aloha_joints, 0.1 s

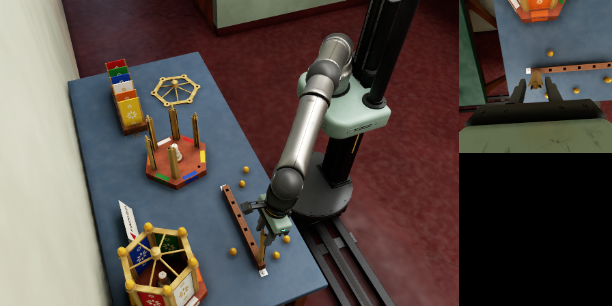R joints -49 62 -2 42 -8 69 50, 560 531 181, 20 0 -98, 0 -100 0, 40. Torso joints 515. Camera 852 1023 1202, -23 -60 -76, -93 36 0
[-0.852, 1.085, -0.028, 0.726, -0.137, 1.197, 0.879, 0.36, 0.515]

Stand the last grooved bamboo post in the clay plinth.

[-0.847, 1.117, -0.028, 0.720, -0.138, 1.169, 0.879, 0.36, 0.515]
